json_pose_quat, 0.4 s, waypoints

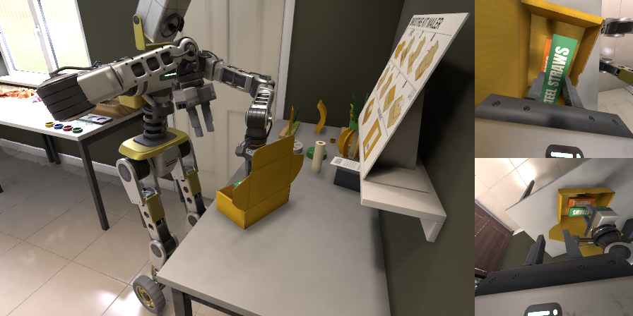R 386 -150 1123, 29 0 -96, 0 100 0, 36. L 473 -16 930, -1 0 -100, -97 23 1, 35. Base. Camera 855 -672 1407, -50 73 -47, 82 57 2
{"right": {"position": [0.386, -0.150, 1.123], "rotation": [0.145, 0.001, 0.989, 0.002], "gripper": 0.036}, "left": {"position": [0.473, -0.016, 0.930], "rotation": [0.001, 0.620, -0.784, -0.003], "gripper": 0.035}, "base": [0.000, 0.000, 0.000]}

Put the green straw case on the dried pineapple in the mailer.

{"left": {"position": [0.476, -0.018, 0.929], "rotation": [0.000, 0.627, -0.779, 0.001], "gripper": 0.032}}
